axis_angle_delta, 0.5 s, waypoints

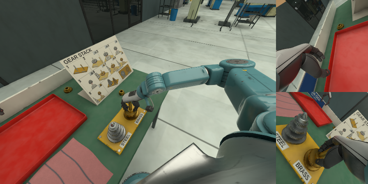R 435 -146 66, -1 0 -100, 71 70 -1, 23, tips 14 28 124, 24 67 125, 7 66 125. L 660 432 104, 1 1 -100, -97 26 0, 41, tips 15 -19 124, 24 -75 126, 6 -75 125. Base. Camera 154 -38 522, 60 -32 -73, -48 -88 0

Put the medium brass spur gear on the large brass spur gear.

right position: -0.1 0.0 -0.1; rotation: 0.30 -0.93 0.22 0.2; gripper: 2.8; thumb: 0.0 -0.3 0.0; index: 0.0 0.3 0.0; middle: 0.0 0.3 0.0
left position: 0.0 0.0 0.0; gripper: 4.1; thumb: 0.0 0.0 0.0; middle: 0.0 0.0 0.0
base: 0.0 0.0 0.0
